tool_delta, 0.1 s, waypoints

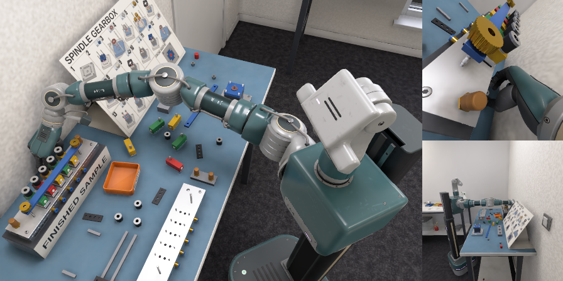R -485 876 594, -12 99 4, -40 -1 -92, 24, tips 15 27 124, 24 67 125, 6 66 125, -10 41 66, -22 39 59. Base. Camera 915, 0 79 61, 100 0 0

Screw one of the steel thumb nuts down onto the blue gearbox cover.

R502500515500500500501t500500500i500500500m500501500r500499500l501500499 B500500500
